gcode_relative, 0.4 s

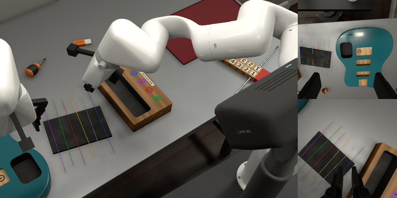R 479 28 152, 30 19 -93, 53 -85 0, 16. L 337 298 288, 0 0 -100, 0 100 0, 89. Camera -248 387 1164, 47 -37 -80, -54 -84 7

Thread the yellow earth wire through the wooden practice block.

T1 G91 G1 X24.2 Y37.0 Z-53.0 A2.3 B-4.3 C-31.9 S15.6
